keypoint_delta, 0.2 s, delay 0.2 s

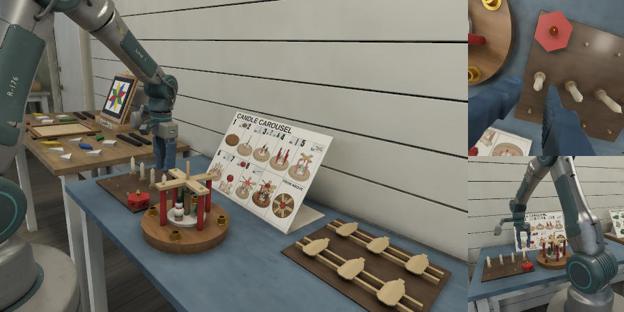R -209 331 859, 0 100 0, -72 0 70, 32. Base. Camera 442, 2 31 95, 100 -7 0

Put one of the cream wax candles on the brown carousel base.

R504543499 B500500500
